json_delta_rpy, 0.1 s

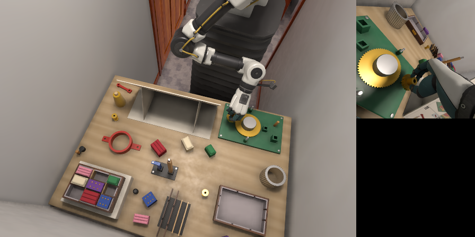R 106 -395 84, -24 -6 -97, 21 -98 1, 14, tips 15 31 124, 25 61 126, 6 58 125, -10 43 56, -22 42 51. Base. Camera 52 -899 953, -18 40 -90, 92 39 -1

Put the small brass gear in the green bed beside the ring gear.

{"arm": {"position": {"x": 0.4, "y": -0.2, "z": -6.4}, "grip": 0.00}}
